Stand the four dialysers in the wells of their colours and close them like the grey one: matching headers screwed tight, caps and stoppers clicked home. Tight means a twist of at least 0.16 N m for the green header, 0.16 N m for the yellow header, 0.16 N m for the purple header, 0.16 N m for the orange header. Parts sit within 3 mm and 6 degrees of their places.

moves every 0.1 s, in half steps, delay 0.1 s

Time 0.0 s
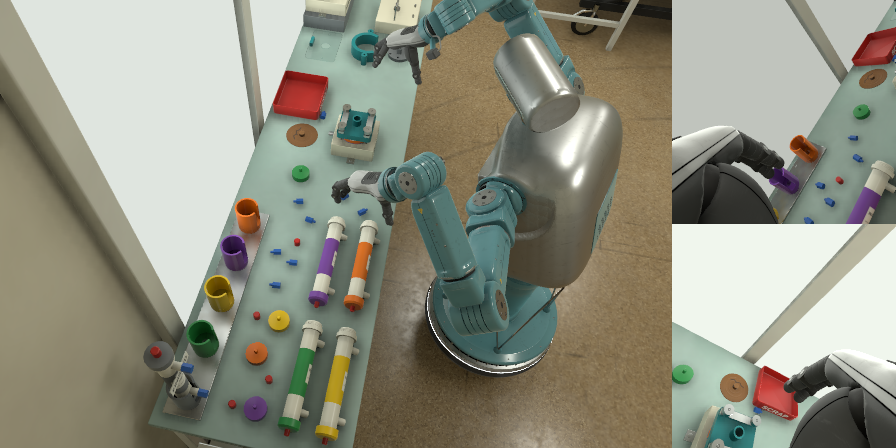C557 R541720510500600500416500554096t515488623i521606624m504606625e609694548 L517726411500600500584500446096t515512623i521394624m504394625e568726354

hold
L498502501
L496510508499506498500
L491524518499514498500
L483538533499524496500e453534509
L480550547499532496500e434548517
L482562560498540497500e428552526
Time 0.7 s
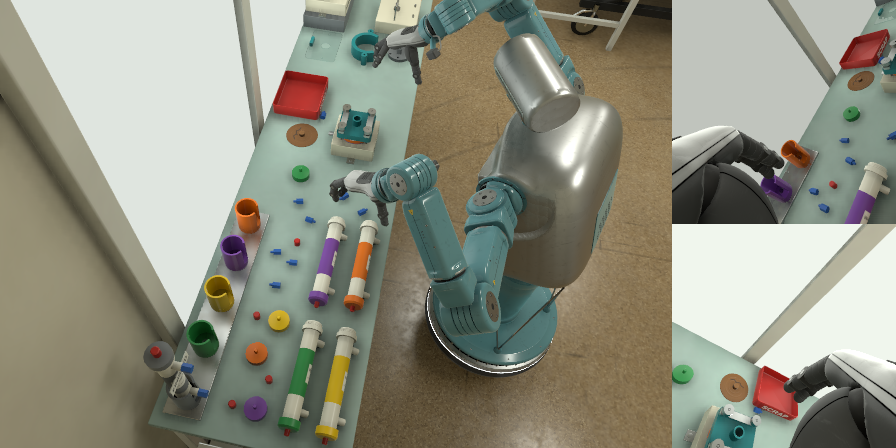C557 R541720510500600500416500554096t515488623i521606624m504606625e609694548 L515732416502600499576498435096t515512623i521394624m504394625e559732356

L486566574498546497500e424558534
L493568584499550496500e422564545
L502568590502552499500e426566551
L510562592503552501500e432562560
L516554590504550502500
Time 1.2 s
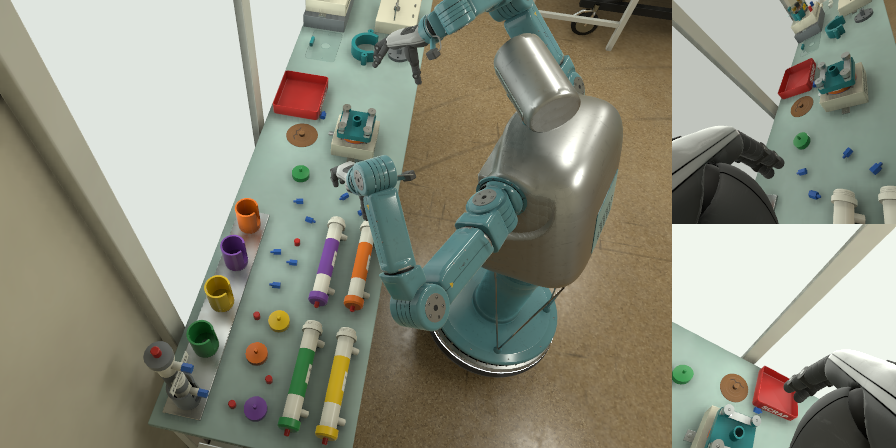C557 R541720510500600500416500554096t515488623i521606624m504606625e609694548 L513749435504600497544496410096t515512623i521394624m504394625e543746365

L521544582505544504500
L524534568505538504500
L521524551502528503500
L514514532501518502500e482522531
L507506514e491514516
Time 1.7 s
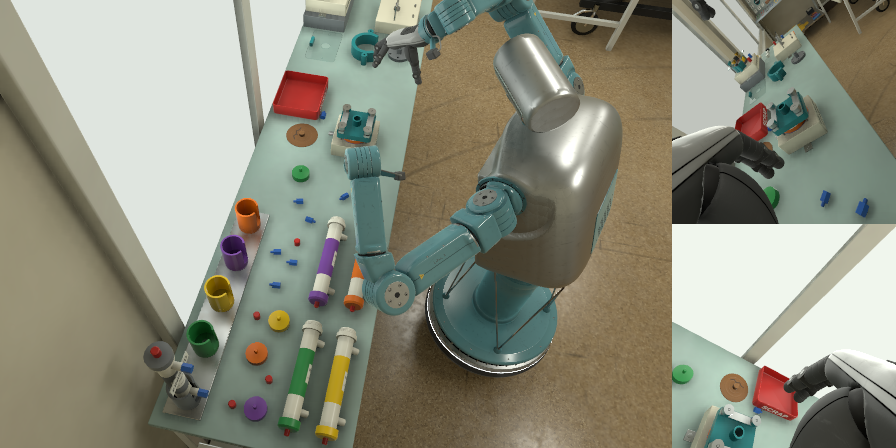C557 R541720510500600500416500554096t515488623i521606624m504606625e609694548 L518760456500600499506499400096t515512623i521394624m504394625e530759381

L502502503502502499500
hold
hold
hold
R502496499 L500496500
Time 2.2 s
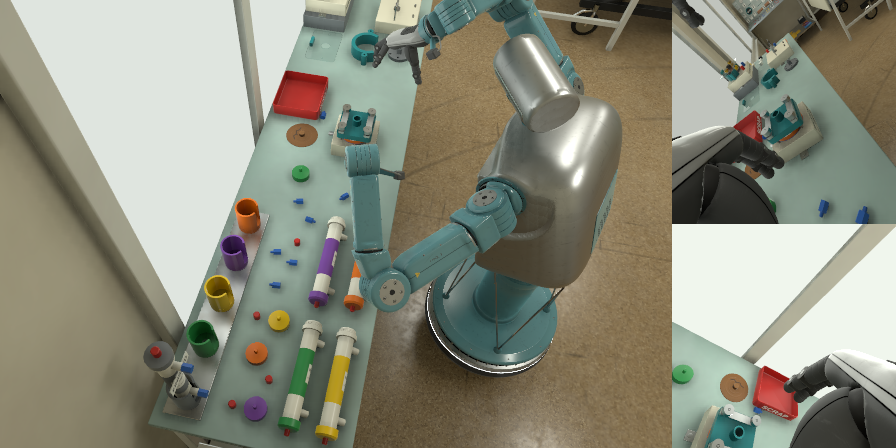C557 R541720510500600500416500554096t515488623i521606624m504606625e609694548 L519761457500600500504500400096t515512623i521394624m504394625e529759381

R503484498e489502502 L502484499501500502500e503486501
R503468498501500502500e484498501 L503468498e507472500
R503454498e485490496 L503454498e507460503
R503446498e489484488 L502448499e504458509
R500454500e495478489 L500452500e504458507
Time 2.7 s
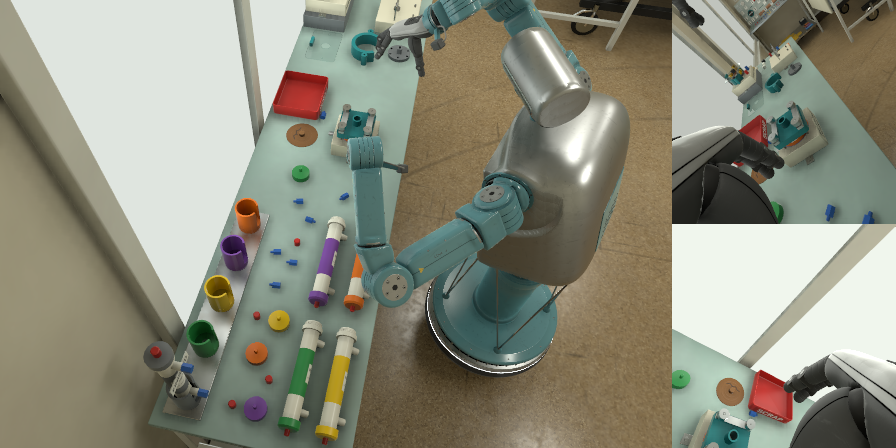C557 R542710509499600501416499554096t515488623i521606624m504606625e607692547 L519751457499600501504501400096t515512623i521394624m504394625e530752382

R500458500e498476489 L500456500e506460506
R500458500e498474489 L500458500e508460504
R500456500e499472488 L498458501e509458503
R498460501e501472490 L500460500e510458501
R498460501e501472490 L500460500e508458502
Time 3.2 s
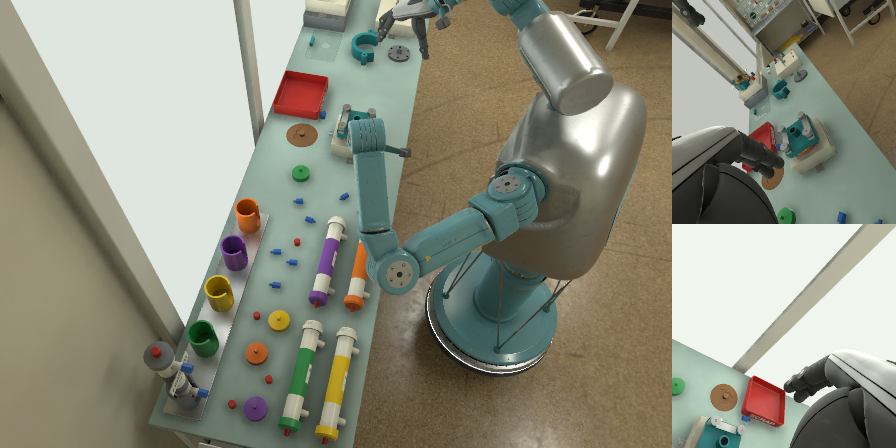C557 R542699509499600500416499554096t515488623i521606624m504606625e606686544 L519740457500600501503501400096t515512623i521394624m504394625e532743384

R498458501e498474487 L498458501e508458504
R498460501e498474487 L498458501e508458504
R498462501e497478488 L498460501e508460504
R497468502e495484489 L498468501e508462502
R495480503499500498500e493494493 L498480501e509472499
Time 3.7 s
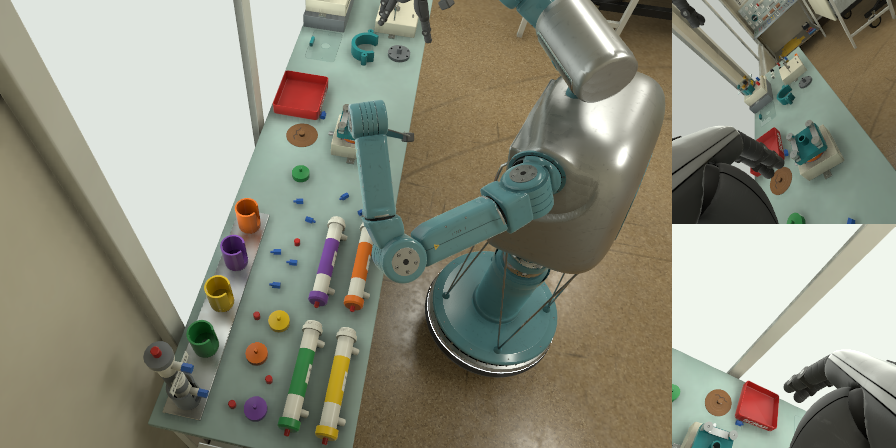C557 R541687510499600500416499554096t515488623i521606624m504606625e606678540 L519728457500600500503500400096t515512623i521394624m504394625e534729385

Re488508493 L498494501499500498500
R498502501
hold
R500498500 L500498500
hold
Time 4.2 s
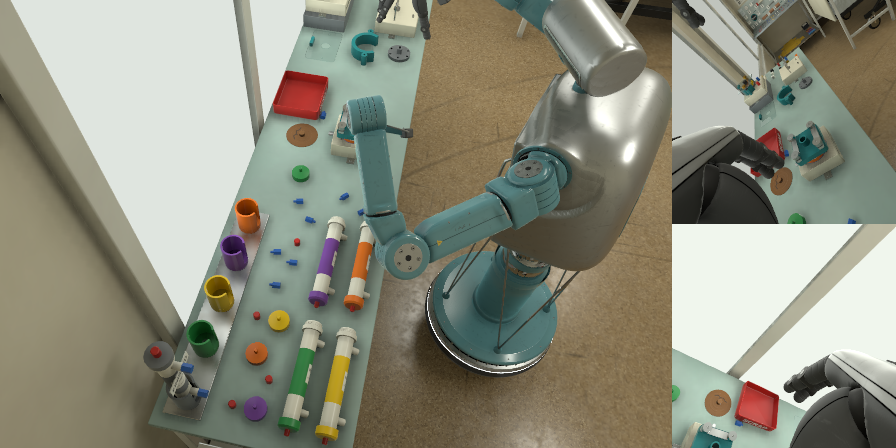C557 R541687510500600500416500554096t515488623i521606624m504606625e604679540 L519728457501600500503500400096t515512623i521394624m504394625e535728385

B500501500
B500509500
B501522501
B502536501
B502548501
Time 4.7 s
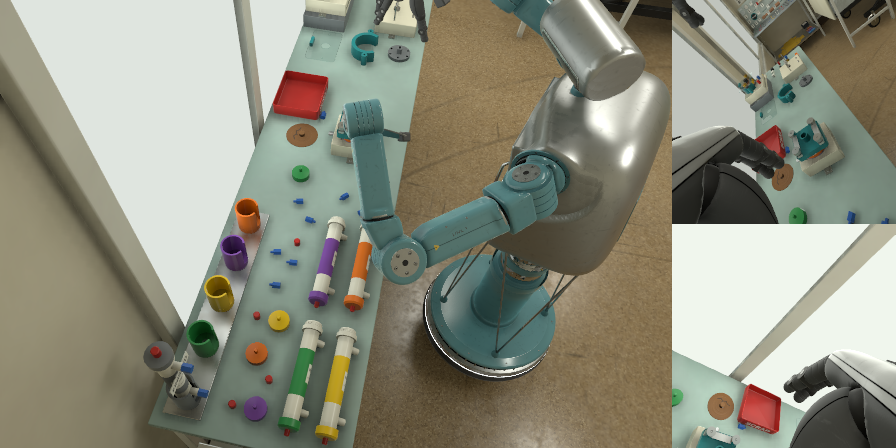C557 R537687505500600500416500554096t515488623i521606624m504606625e602679536 L516727452500600500504500400096t515512623i521394624m504394625e533728381

B502555501
B502557501
B502556501
B502551501
B502542501
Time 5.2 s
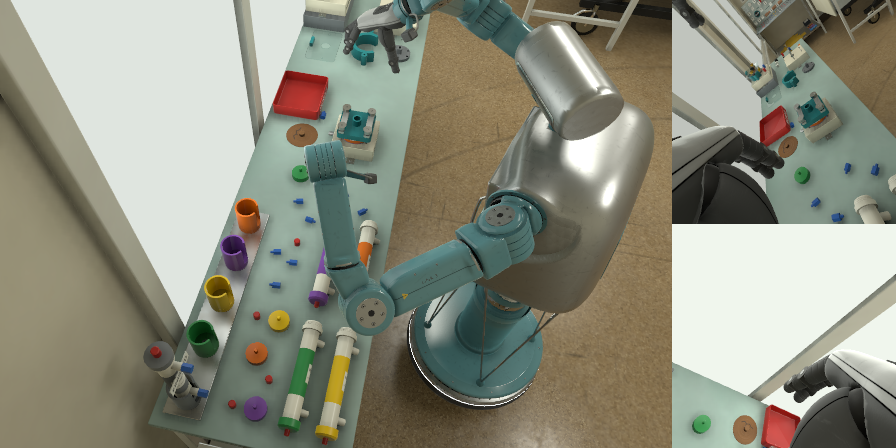C557 R519687479500600500416500554096t515488623i521606624m504606625e584679511 L498728426500600500504500400096t515512623i521394624m504394625e516728356

B501529501
B501515501
hold
hold
hold
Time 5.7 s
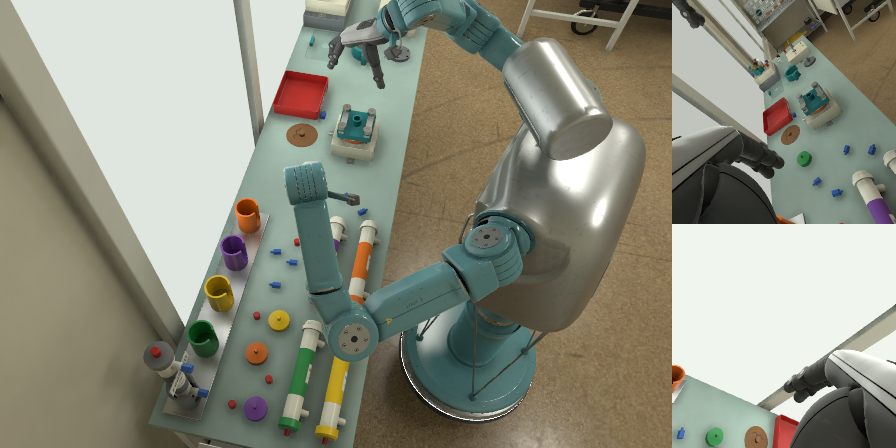C557 R513687470500600500416500553096t515488623i521606624m504606625e576679500 L491728417500600500504500400096t515512623i521394624m504394625e508728344

hold
hold
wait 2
Rm500499500
Ri498500500m500485500
Ri496500500m500453485
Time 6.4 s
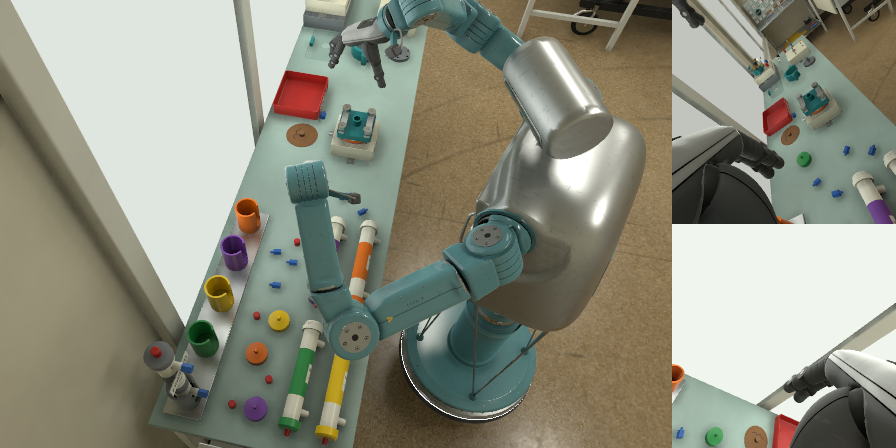C557 R513687470500600500415500553096t515488623i521606624m504605625e576679500 L491728417500600500504500400096t515512623i521394624m504394625e508728344

Ri495500500m501445465
Rm502458453
Ri498500500m502482464
hold
hold
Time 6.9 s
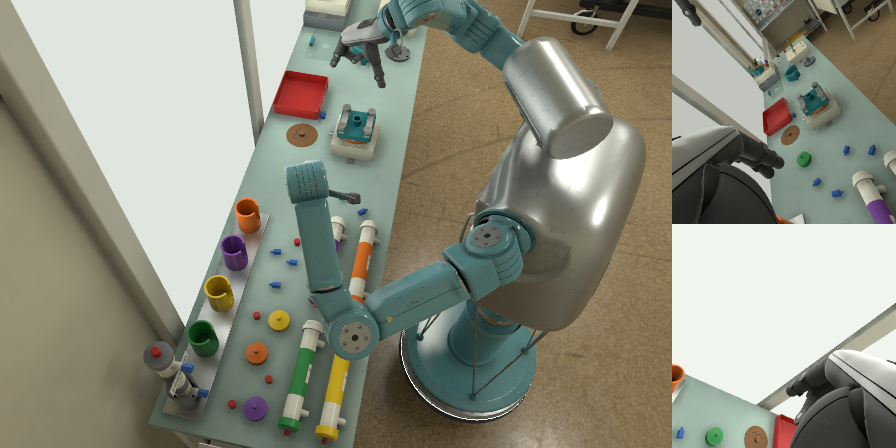C557 R513687470500600500415500553072t515488623i516604624m506545580e576679500 L491728417500600500504500400096t515512623i521394624m504394625e508728344

hold
Rm500500499 L507520514499492506500t500495501i500505501m500506500
L514544532499480513500t500489501i500511501m500511500
L520570549495462525500t500489501i500512501m500512500
L525586560490448533500t500488500i500512500m500512500
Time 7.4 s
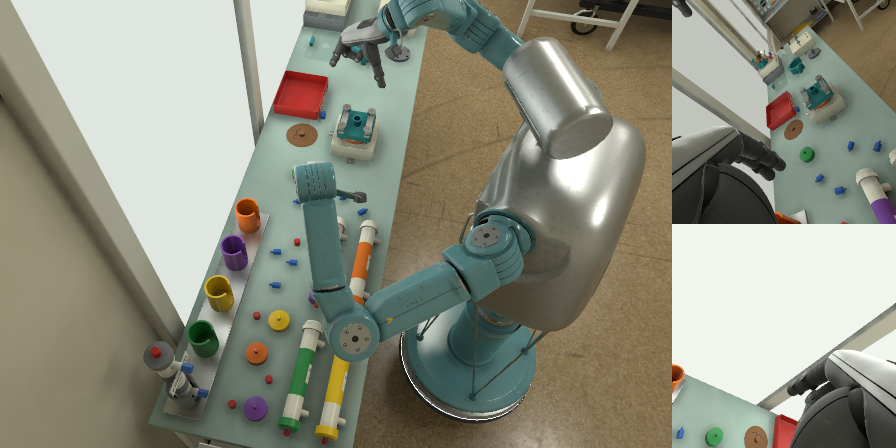C557 R513687470500600500415500553072t515488623i516605624m506544574e576679500 L493734421494600498515499401087t515504624i521403626m504402625e509731344

L529590565487440538500t500488500i500511500m500512500
L526586564483438540500i500505500m500503500
L520564552486448533500t500498500i500501500m500501500
L515544538487462523500t500498500i500501500m500501500e491518595
L513538530485468517500t500485499i500510499m500507499e482470574
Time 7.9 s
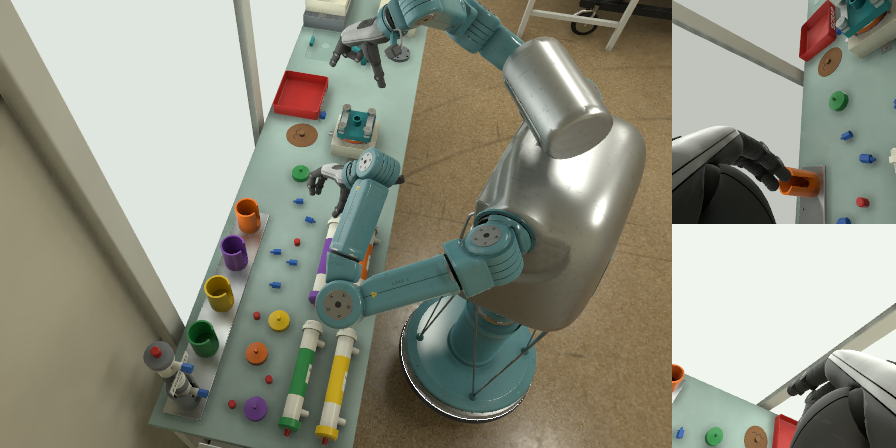C557 R513687470500600500415500553072t515488623i516605624m506544574e576679500 L498755436469592475562499421065t515492624i521413626m504412625e505739368

L513540530486470514500t500499500i500501500m500502500e473418568
L511544531484468515500t500494500i500504500m500503500e478388582
L509552532481464515500t500507500i500496500m500499500e494392607
L508556533478460514500i500498500e515416624
L509560535477458513500e534452631
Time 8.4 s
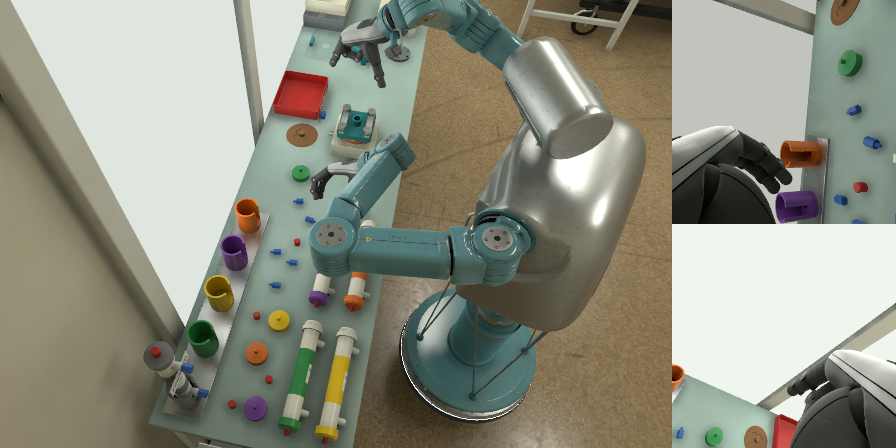C557 R513687470500600500415500553072t515488623i516605624m506544574e576679500 L501767444468581451583499445056t515487624i521417625m504416625e502715395

L510572541474458512500t500502500e552492633
L512586547473456510500e569528629
L512580540481466508500e566538603
L508562526491482504500e545544557
L503536512497494502500e520536520
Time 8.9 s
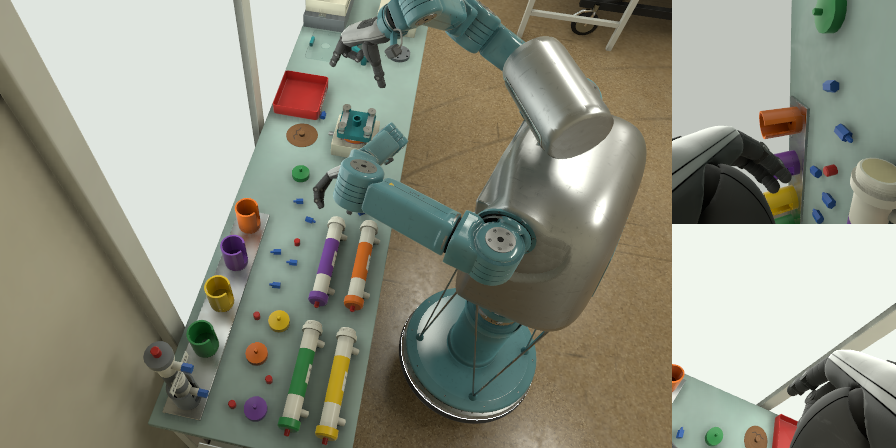C557 R513687470500600500415500553072t515488623i516605624m506544574e576679500 L504784453482566427597500476060t515491624i521416625m504415625e515718421

L502514503
L500504500
hold
hold
L498514497
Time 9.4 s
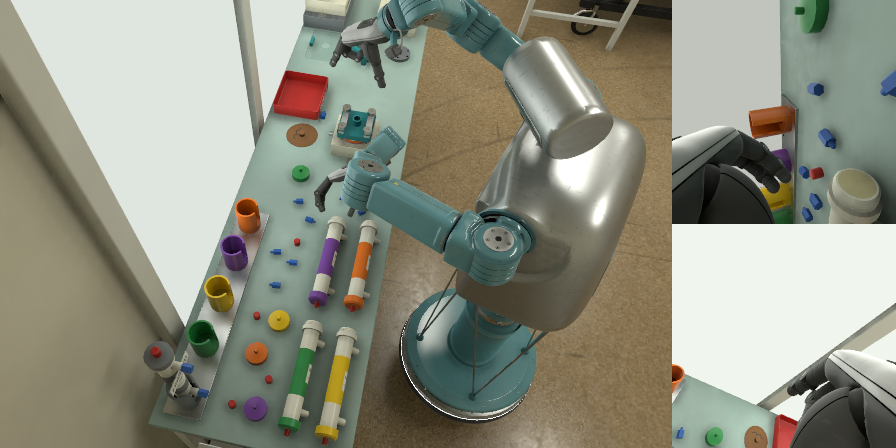C557 R513687470500600500415500553072t515488623i516605624m506544574e576679500 L505789454484564425598500479060t515491624i521416625m504415625e518723424

L497534492e499536491
L498550489e501546487
L497560485
L497554488
L498542489502502499500t500498500i500501500m500501500
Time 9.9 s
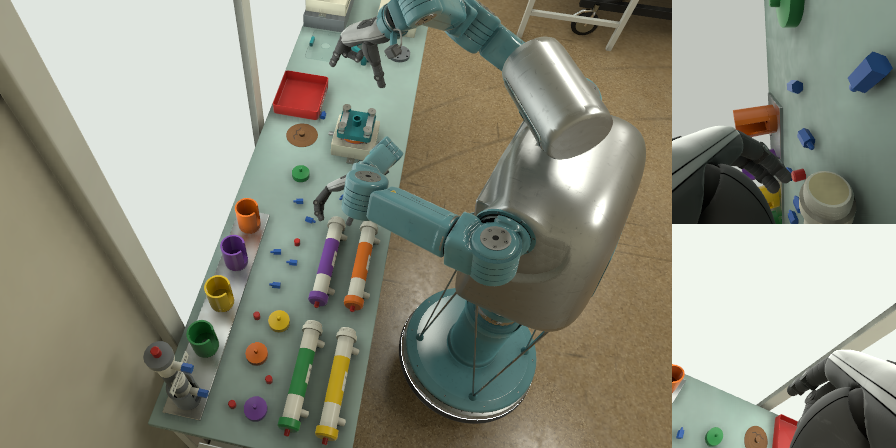C557 R513687470500600500415500553072t515488623i516605624m506544574e576679500 L504801451484564425598500479060t515491624i521416625m504415625e519733422

L498524494t500495500i500505500m500505500
L501510497t500495500
L500502500t500495500i500505500m500505500
Lt500496500i500505500m500505500
Lt500496500i500505500m500505500
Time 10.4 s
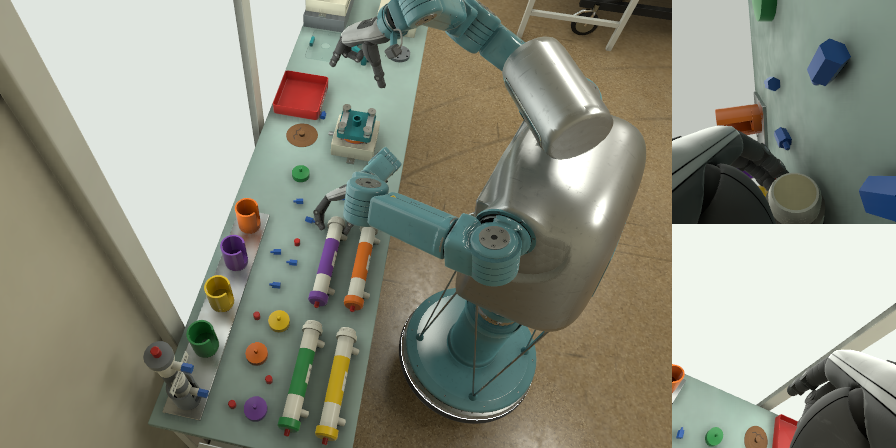C557 R513687470500600500415500553072t515488623i516605624m506544574e576679500 L504805450484565426598500478051t515486624i521421626m504420625e519735421

Lt500496500i500505500m500504500
Lt500496500i500505500m500504500
Lt500501500i500502500m500504500
Li500500499m500504501
Lm500504501
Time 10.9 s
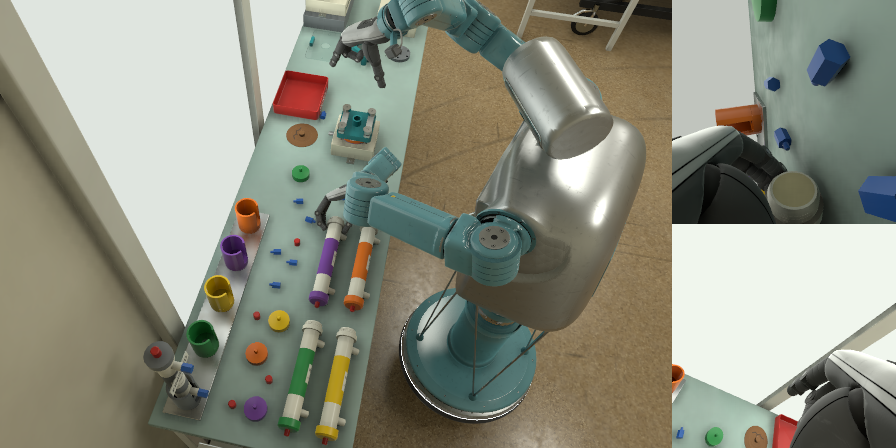C557 R513687470500600500415500553072t515488623i516605624m506544574e576679500 L504805450484565426598500478041t515483624i521426626m504427625e519735421

Lm500505500
Li500499501m500506500
Lm500506500
Lt500494499i500501500m500501499
Lt501481497i500510498m500504498
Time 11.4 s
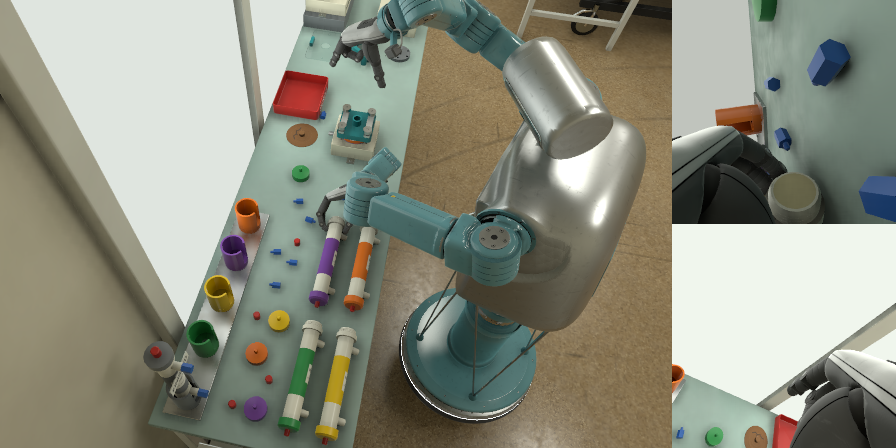C557 R513687470500600500415500553072t515488623i516605624m506544574e576679500 L504805450484565426598500478041t515485624i521425626m504434626e519735421

Lt502472494i499516496m500507496
Lt502474494i499515496m500510496
Lt502473493i499517496m500513495
Lt502472492i500518495m500514495
Lt502471491m501514495
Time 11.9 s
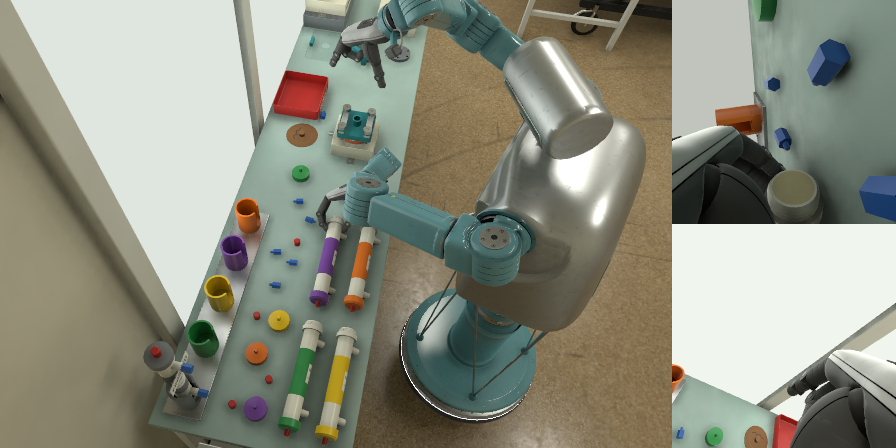C557 R513687470500600500415500553072t515488623i516605624m506544574e576679500 L504805450484565426598500478033t515479624i520429625m504432625e519735421

Lt503469490i500519495m501514495
Lt503466489i500521494m501515495
Lm500516494
hold
L498484497506498498500
L496462493517498496500
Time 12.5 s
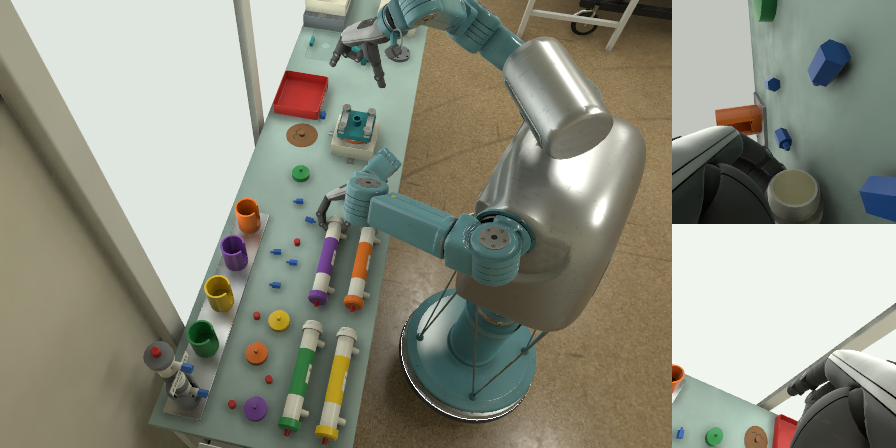C557 R513687470500600500415500553072t515488623i516605624m506544574e576679500 L504805450484565426598499478033t515479624i521429625m504433625e518734420

L488434489530496495500
L483414485538494492500e441430426
L472396476547490488500e440398406
L462384465555486485500e447380379
L453384454556482482500e460402353
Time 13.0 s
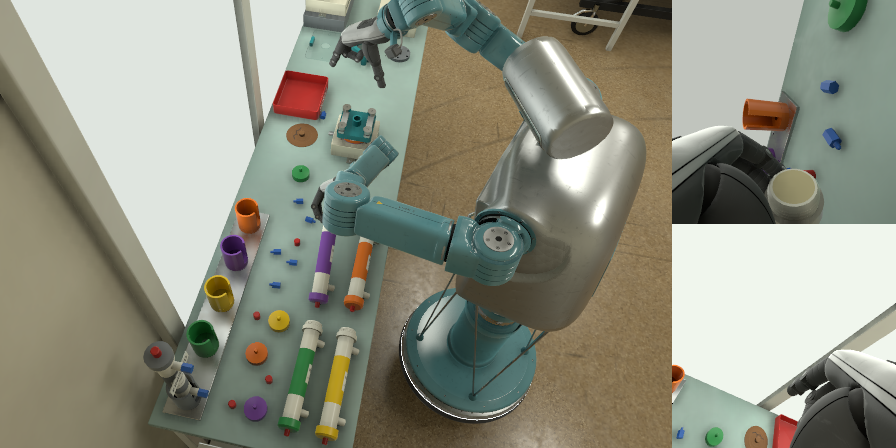C557 R513687470500600500415500553072t515488623i516605624m506544574e576679500 L499784447493588452599499484032t516479624i521429625m503433625e503712397

L443390447554480481500e478440337
L432400442553480479500
L426408436556480480500
L428414435557492491500
L434416440557504506500
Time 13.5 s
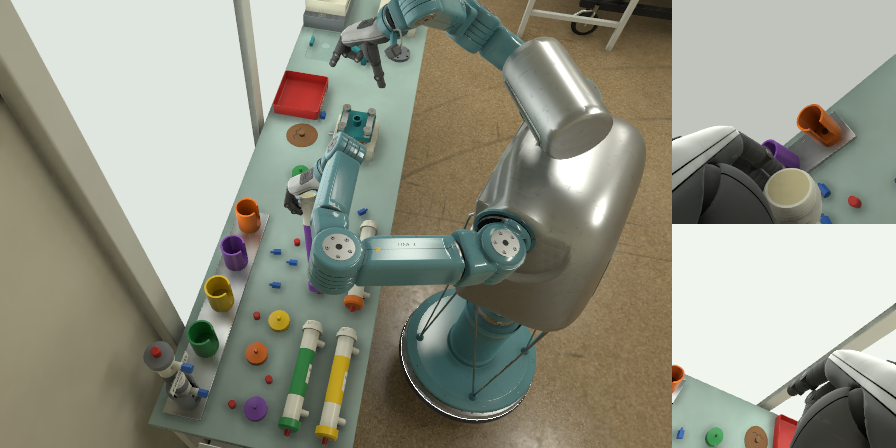C557 R513687470500600500415500553072t515488623i516605624m506544574e576679500 L483757433514599505599486497031t516478624i521429625m503434625e504704352

L443420454555518511500t501468489
L451426465551530512500
L446430480533544507500
L439428495513556501500
L428436504503558501500
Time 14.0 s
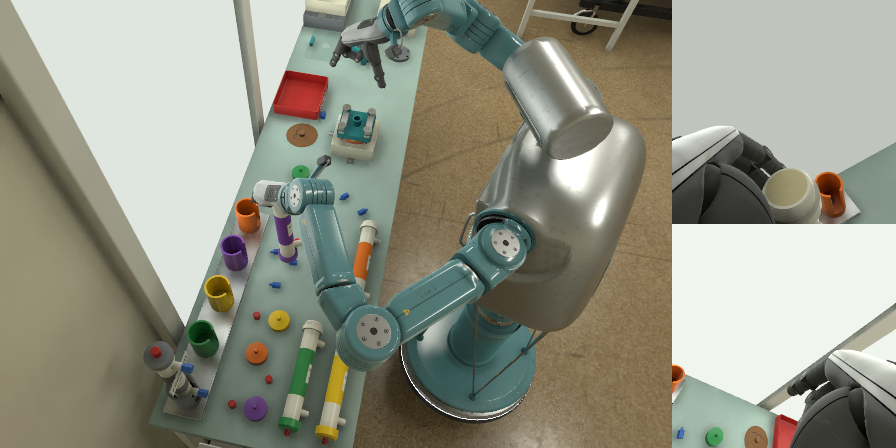C557 R513687470500600500415500553072t515488623i516605624m506544574e576679500 L468736425515590541594499466031t515478624i522429625m503433625e513707333

L420452505501552502500
L414466504501542502500
L411480504501528502500
L416494503500514500500
L431502500
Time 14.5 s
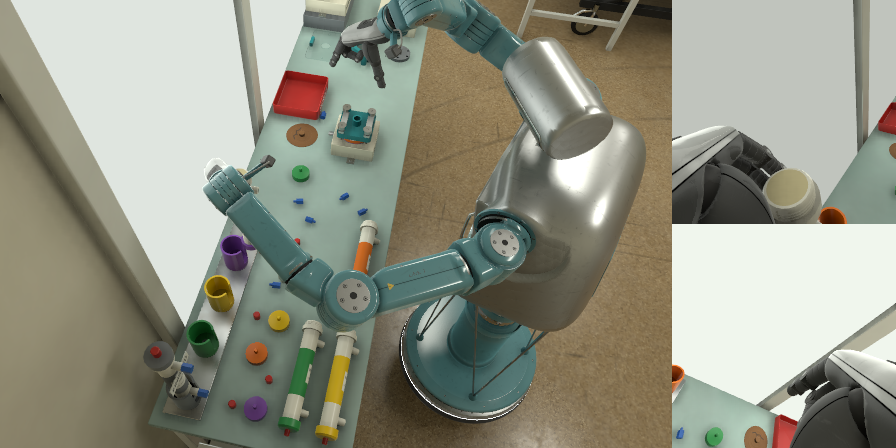C557 R513687470500600500415500553072t515488623i516605624m506544574e576679500 L448726426529589534575500434031t515478624i522429625m503433625e505705350

L451506499499500503500
L476504497
hold
L499500498
hold
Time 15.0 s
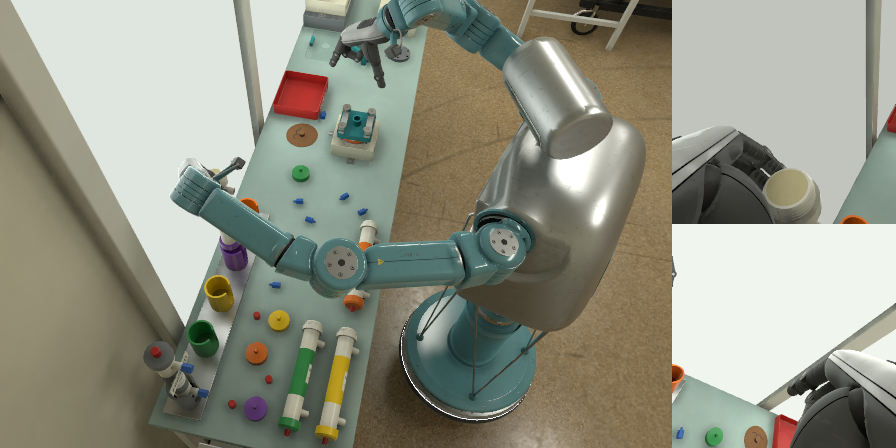C557 R513687470500600500415500553072t515488623i516605624m506544574e576679500 L438727426530590533574501432031t515478624i522429625m503433625e502704362

L500502500
L501508497502500499500
L501514494504500499500
L499518496507500500500
L499516496
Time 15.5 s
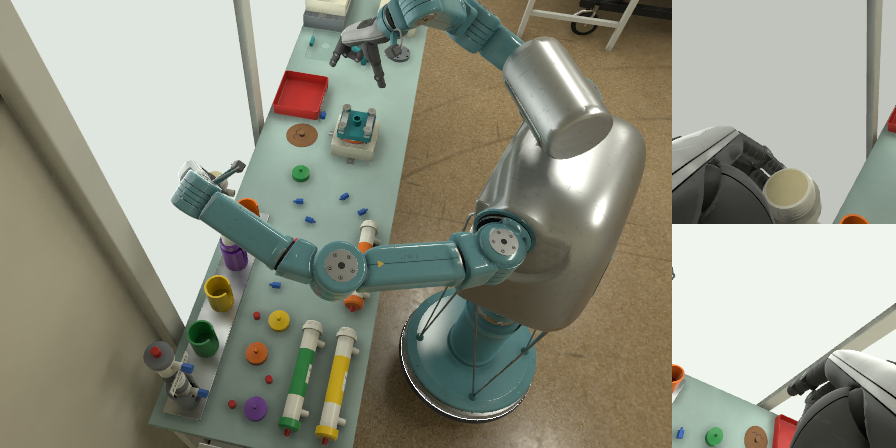C557 R513687470500600500415500553072t515488623i516605624m506544574e576679500 L437729426530589534574501433031t515478624i522429625m503433625e502705361

L501508497e503498491
hold
hold
hold
L501498504
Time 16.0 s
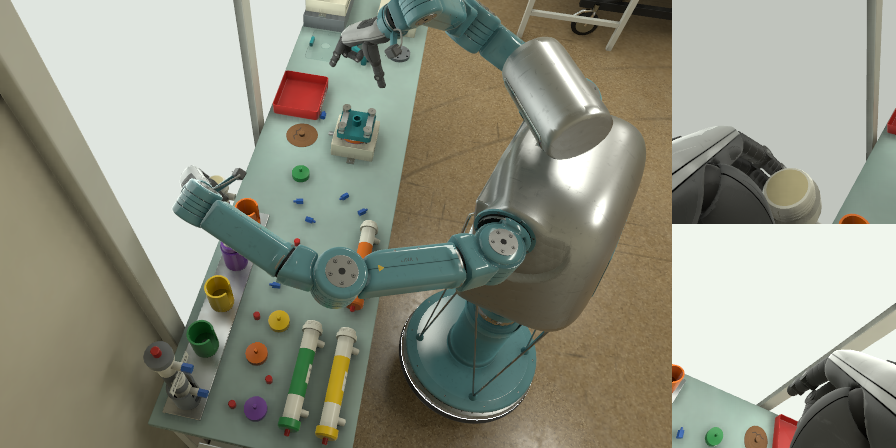C557 R513687470500600500415500553072t515488623i516605624m506544574e576679500 L438732425530588536574503433031t515478624i522429625m503433625e502706359

L500500507
L500504507
L499512503
L500520500
L501528497502500499500
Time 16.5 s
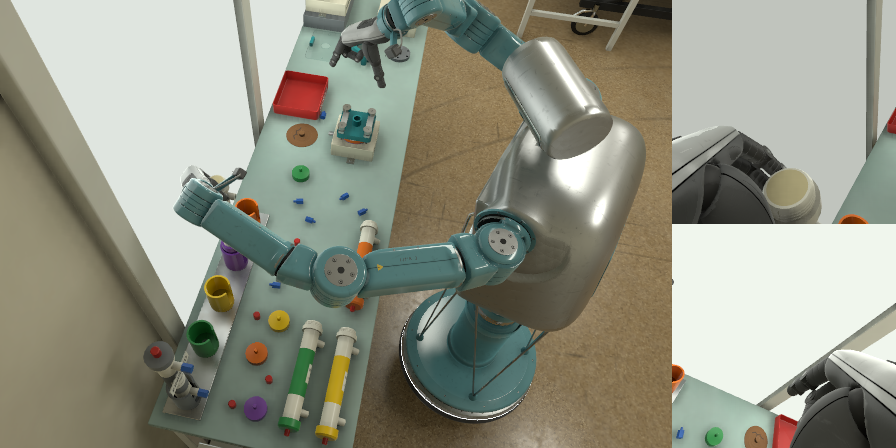C557 R513687470500600500415500553072t515488623i516605624m506544574e576679500 L437734427530588536574503433031t515478624i522429625m503433625e502707359

L501536494503496501500
L501544494503492501500
L501548494
L501546497
L500536500
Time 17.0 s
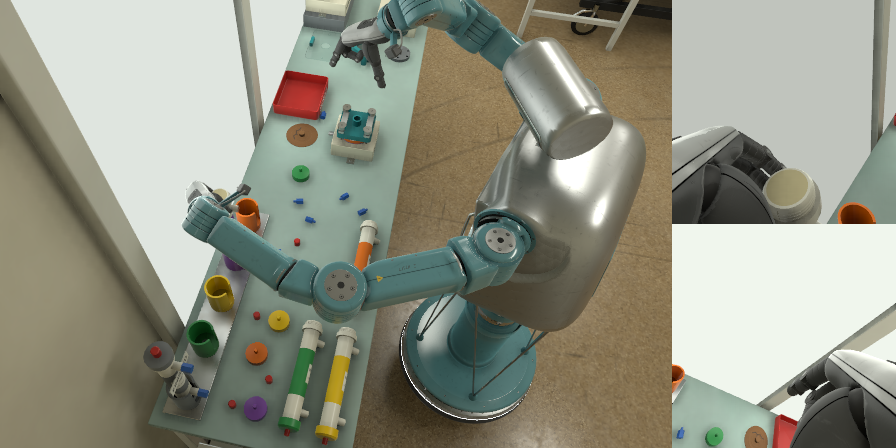C557 R513687470500600500415500553072t515488623i516605624m506544574e576679500 L438745426528588539576504435031t515478624i522429625m503433625e503712355

L500522500
L500510500
hold
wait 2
L500502500t500483496i499511497m501508497
L500504500t500501500i500501500m500501500
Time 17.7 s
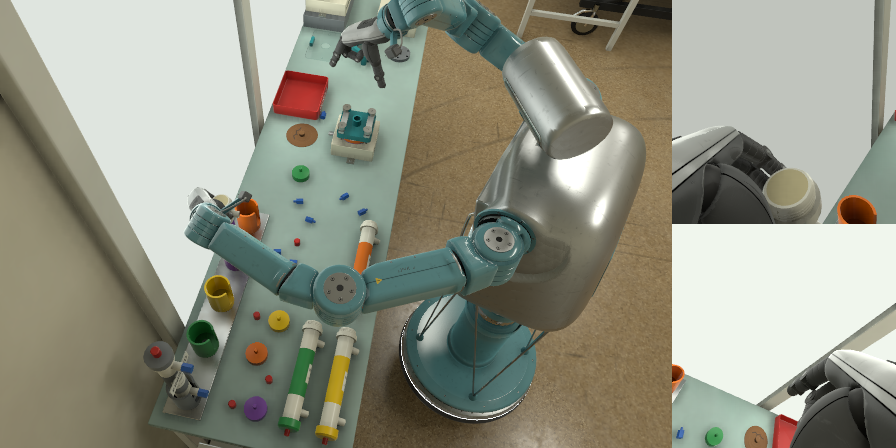C557 R513687470500600500415500553072t515488623i516605624m506544574e576679500 L437749426528588539576504435031t515478624i522429625m503433625e503715354

Li500499500m500499500
Lt500501500i500498500m500498500
Lt500501500i500498500m500497500
Lt500502500i500497500m500497500
Lt500507500i500492500m500489500
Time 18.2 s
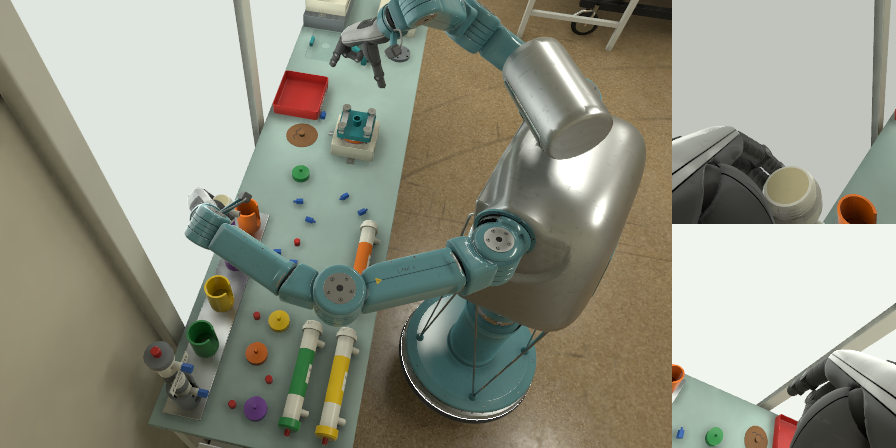C557 R513687470500600500415500553072t515488623i516605624m506544574e576679500 L437750426528588538576504435038t515481624i521427625m503430625e503715354

Lt500510501i500488501m500485500
Li500491501m501488500
L500494500i500496500
L498472497
L496444493498498501500
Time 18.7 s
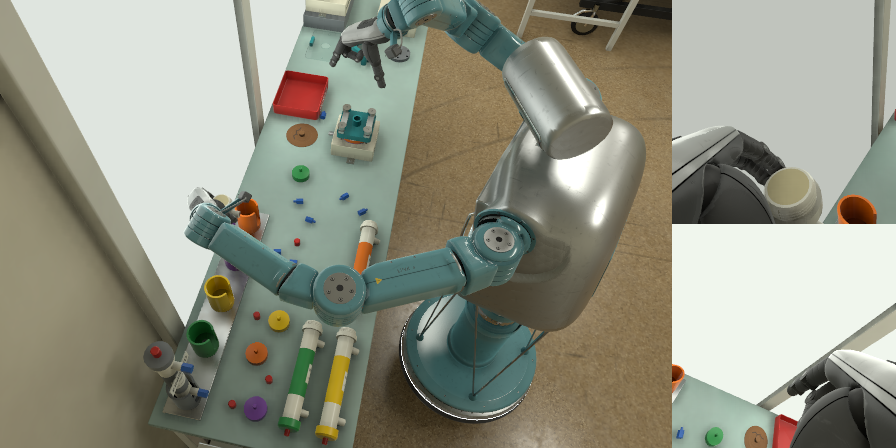C557 R513687470500600500415500553072t515488623i516605624m506544574e576679500 L437748425529588538576504435060t515491625i522416625m504416625e503714355

L494424492494496506500
L499420496489494509500e502452499
L520434516486494512500
L544456541482492512500
L572482565477490515500
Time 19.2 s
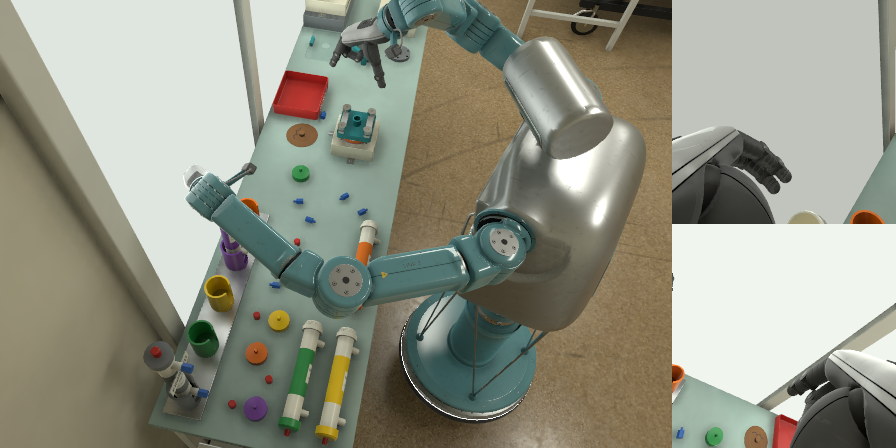C557 R513687470500600500415500553072t515488623i516605624m506544574e576679500 L439731427520593532579504438060t515491625i521416625m504416625e503705354

L597504577470486520500
L614530571463484524500e502464513
L621552556459482525500
L622566544456482524500
L620572536455480523500
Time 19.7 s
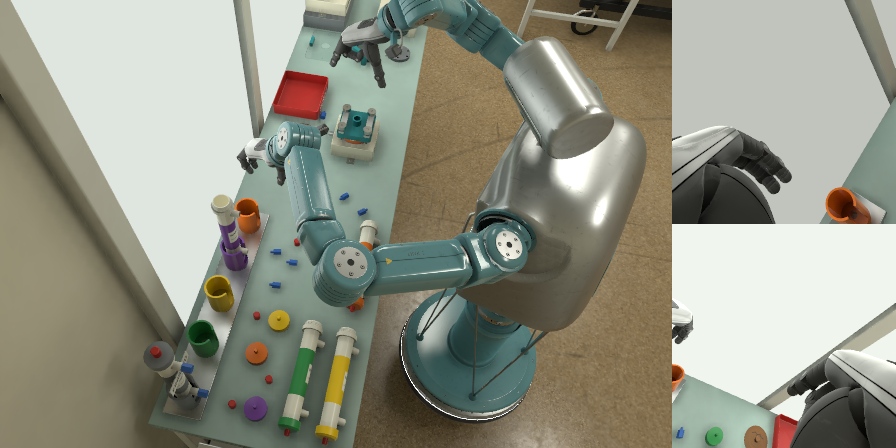C557 R513687470500600500415500553072t515488623i516605624m506544574e576679500 L470740443496600496587502451060t515491625i521416625m504416625e503696360

L618576530452480522500
L616580526451480520500e502488648
L615584525452480518500e518498665
L615586522453482517500e545492677
L611590520457482514500e563510672
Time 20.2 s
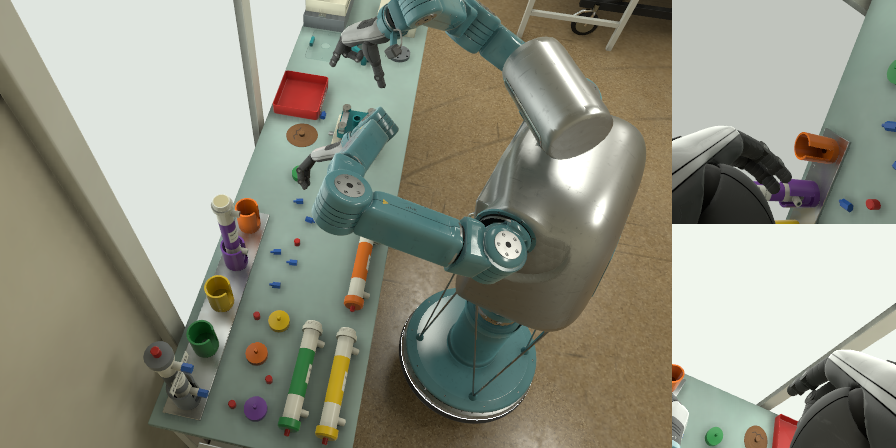C557 R513687470500600500415500553072t515488623i516605624m506544574e576679500 L498759448483588456594501465060t515491625i521416625m504416625e504694391

L606590519460484512500e566558651
L600596517464486507500e558606617
L588596514470488505500e562608593
L564584510481492503500e554580563
L538564506489496502500
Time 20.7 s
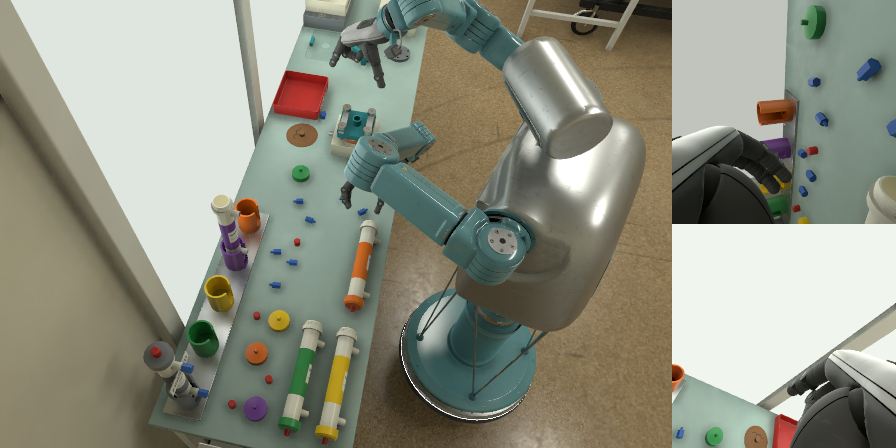C557 R513687470500600500415500553072t515488623i516605624m506544574e576679500 L524784451483567427598501478060t515491625i521416625m504416625e520711428

L516536502
hold
L500502500
hold
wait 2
L499516496
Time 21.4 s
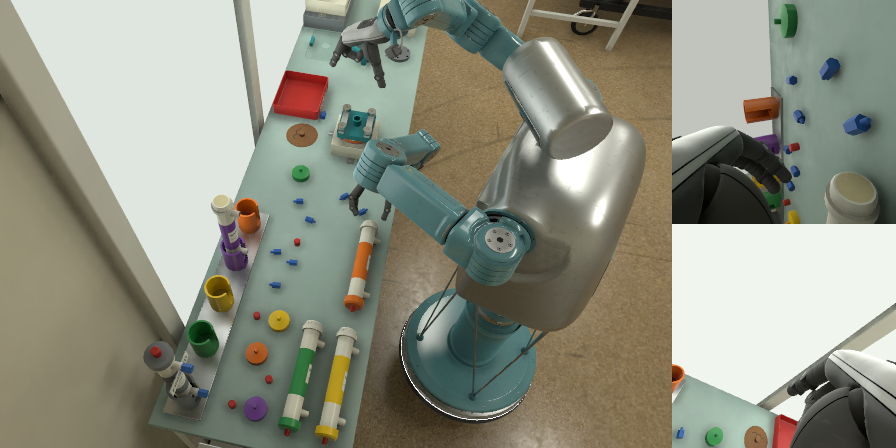C557 R513687470500600500415500553072t515488623i516605624m506544574e576679500 L527790452484564425598500479060t515491625i521416625m504416625e526719432

L498536489499502498500e496532491
L497550485e494550487
L496556483e496554486
L498550487e498546487
L499536491t500497500i500503500m500503500e501534490
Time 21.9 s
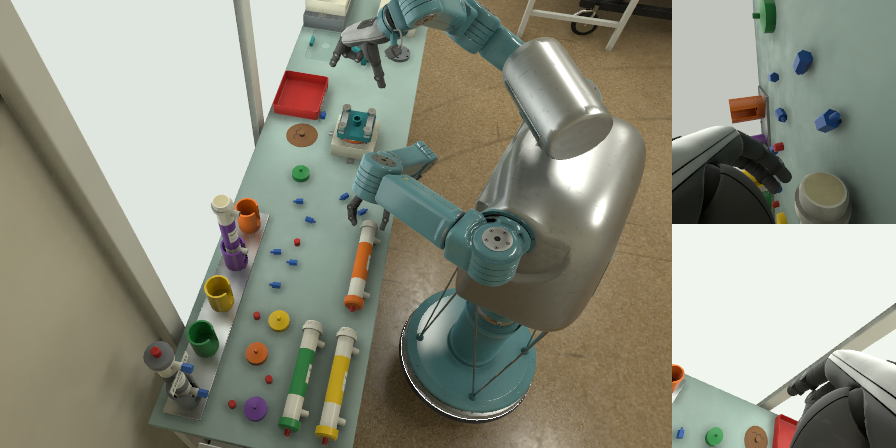C557 R513687470500600500415500553072t515488623i516605624m506544574e576679500 L526801449484564425598500479060t515491625i521416625m504416625e525730430

L498522494t500495500i500505500m500505500
Li500505500m500505500
L500502500t500496500i500505500m500505500
Lt500496500i500505500m500505500
Lt500496500i500505500m500505500
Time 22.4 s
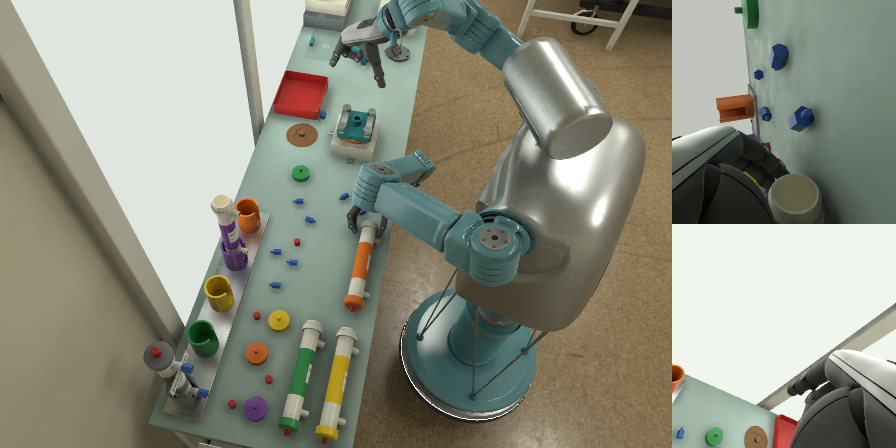C557 R513687470500600500415500553072t515488623i516605624m506544574e576679500 L526805448484564425598500479050t515487625i521421625m504421625e525732429

Lt500496500i500505500m500505500
Lt500496500i500504500m500505500
Lt500500499i500499500m500505500
Lm500505500
Lt500501500m500505500
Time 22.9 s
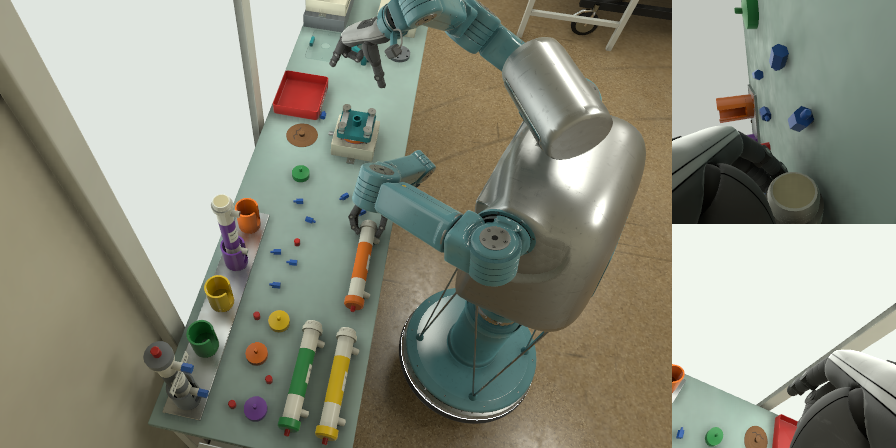C557 R513687470500600500415500553072t515488623i516605624m506544574e576679500 L526805448484564425598500479041t515483625i521426625m504429625e525732429

Lm500505500
Lt501493499i499504499m500502499
Lt502478496i499512498m500505498
Lt502476495i499513497m500505497
Li500512498m500507497
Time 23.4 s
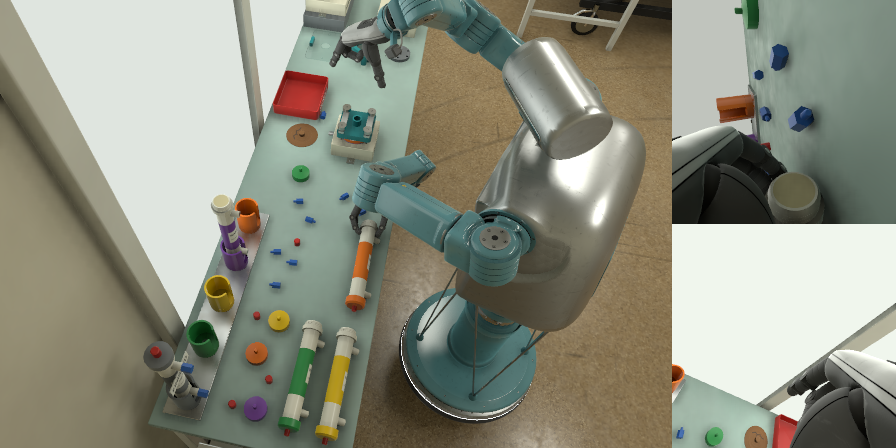C557 R513687470500600500415500553072t515488623i516605624m506544574e576679500 L526805448484564425598500478035t515480624i521427625m504432625e525732429

Lt502478495i500515497m500509497
hold
Lt502475494i500517496m501511497
L499496498502500499500t502474493i500518495m501511496
L496480498511498498500t502473492
L493456497519496497500t501472492i499518495m500512496
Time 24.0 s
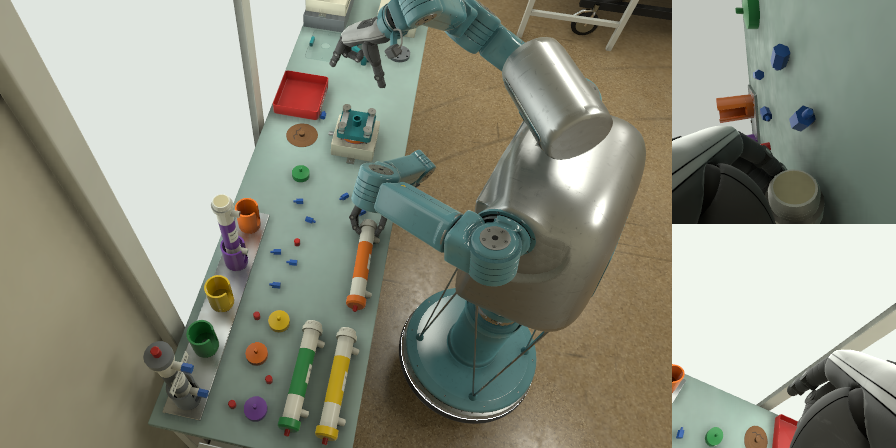C557 R513687470500600500415500553072t515488623i516605624m506544574e576679500 L526804448485567427598500479034t516479624i522428625m505433625e523731428

L487430494531494492500e449432459
L478408493541492490500t502469490i499521494m500513495e442394445
L466390489549488487500t502466489i499522494m500514495e434386414
L456382484557482484500e436388382
L443380480560480482500t502467489e448392352
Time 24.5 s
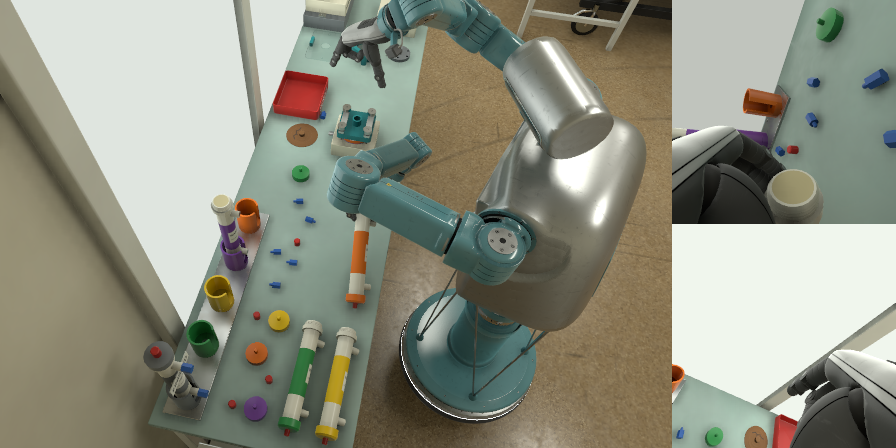C557 R513687470500600500415500553072t515488623i516605624m506544574e576679500 L519779446498591459599496488033t516478624i520428625m504433625e507706407

L436380480560480482500i500523493e465422338
L436386480561484486500e481454333
L436396480562490492500e494488331
L445410482565502500500e508520339
L453422483563514509500e520528350
